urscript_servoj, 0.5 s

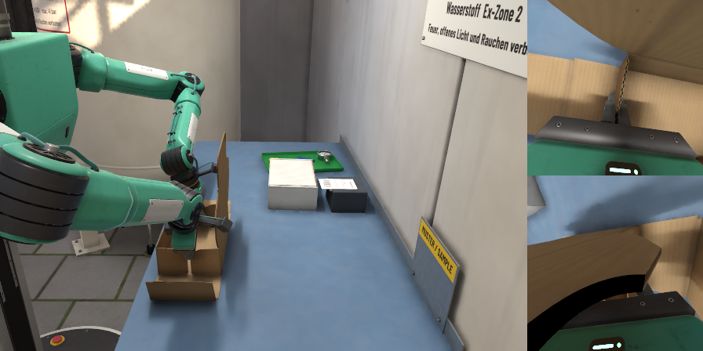R joints 90 46 -120 117 -87 31 -118, 468 -95 85, -1 57 -82, -1 -82 -57, 56. L joints 72 37 -109 120 39 -73 96, 482 122 18, 37 -1 -93, -1 -100 1, 2. Torso joints 681. Base. Camera 619 -969 647, 2 92 -40, 100 -2 2
servoj([1.5644, 0.7965, -2.0978, 2.0341, -1.5136, 0.5369, -2.0626]) # right
rq_move(126) # right
servoj([1.2571, 0.6423, -1.9030, 2.0887, 0.6757, -1.2811, 1.6811]) # left
rq_move(249) # left
set_torso([0.681])
set_base([0.000, 0.000, 0.0000])

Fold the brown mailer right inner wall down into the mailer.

servoj([1.6530, 0.6129, -2.1914, 2.0099, -1.6920, 0.7297, -1.7513]) # right
rq_move(159) # right
servoj([1.2495, 0.6436, -1.9061, 2.0812, 0.6653, -1.2689, 1.6826]) # left
rq_move(255) # left
set_base([0.000, 0.000, -0.0001])
